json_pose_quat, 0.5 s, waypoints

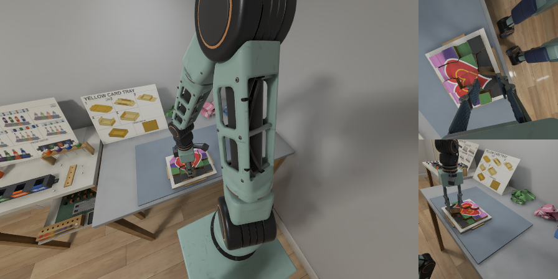R 350 50 96, 0 1 -100, -99 16 0, 46. Base. Camera -8 102 705, 60 -27 -75, -41 -91 0
{"arm": {"position": [0.350, 0.050, 0.096], "rotation": [0.003, -0.646, 0.763, 0.002], "gripper": 0.046}, "base": [0.000, 0.000, 0.000]}

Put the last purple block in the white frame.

{"arm": {"position": [0.348, 0.043, 0.093], "rotation": [0.001, -0.688, 0.726, 0.001], "gripper": 0.037}}
